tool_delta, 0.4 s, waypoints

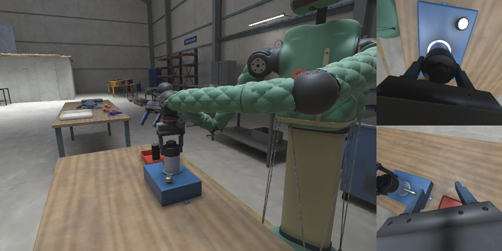R -203 232 1060, -38 74 -56, -83 0 56, 75. L -77 310 869, 0 100 0, -94 0 -34, 72. Camera 476, 0 23 97, 100 2 0

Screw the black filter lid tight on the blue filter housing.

R500500500 L500500500500501601490
